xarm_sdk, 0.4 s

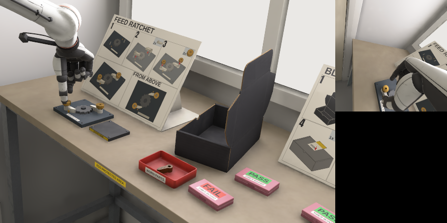R 700 11 72, 0 0 -100, 73 68 0, 37, tips 21 26 176, 21 107 178, 9 61 105, -14 57 94, -30 55 85. Camera -79 -1116 625, 68 61 -41, 69 -72 7
arm.set_servo_cartesian([699.8, 10.6, 71.6, -179.9, 0.1, 133.0])
arm.set_gripper_position(230)
arm.move_thumb(21.3, 25.9, 176.4)
arm.move_index(21.2, 106.8, 177.9)
arm.move_middle(8.7, 61.4, 105.3)
arm.move_ring(-14.2, 56.9, 94.1)
arm.move_little(-30.5, 55.3, 85.1)

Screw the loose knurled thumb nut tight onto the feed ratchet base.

arm.set_servo_cartesian([699.9, 11.8, 64.1, -179.8, 0.1, 129.6])
arm.set_gripper_position(188)
arm.move_thumb(21.3, 30.9, 176.4)
arm.move_index(21.2, 101.8, 177.9)
arm.move_middle(8.1, 61.5, 105.2)
arm.move_ring(-14.5, 56.9, 94.4)
arm.move_little(-30.1, 55.3, 85.2)
